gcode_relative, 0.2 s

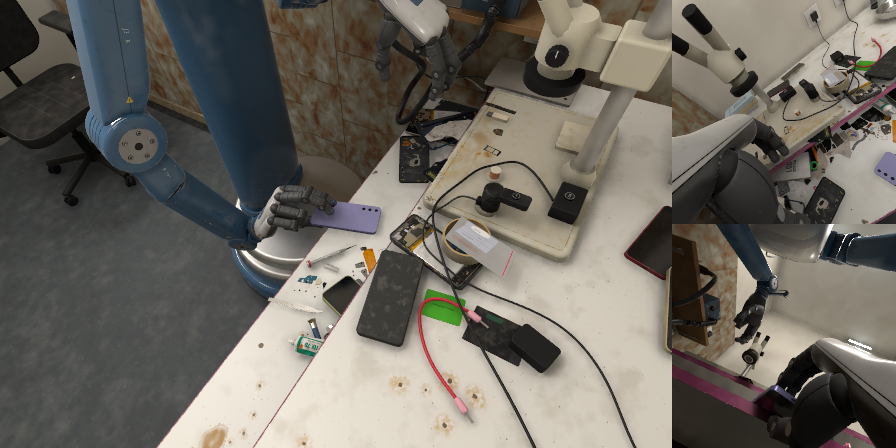R 329 -231 10, 95 31 0, 0 0 100, 30, tips 21 38 176, 34 89 178, 9 89 178, -14 57 88, -31 56 80. L 416 -4 257, 0 0 -100, -100 0 0, 96, tips 22 -8 177, 34 -125 178, 9 -125 178, -14 -57 94, -31 -55 85. Camera 739 -696 797, -38 46 -80, 83 54 -9

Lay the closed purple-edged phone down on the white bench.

T1 G91 G1 X0.0 Y0.0 Z0.0 A0.0 B0.0 C0.0 S26.9
T1 M100 (thumb) 0.0 5.5 -0.1
T1 M100 (ring) 0.3 -0.6 1.7
T1 M100 (little) 0.1 0.0 1.2
T2 G91 G1 X0.0 Y0.0 Z0.0 A0.0 B0.0 C0.0 S95.9
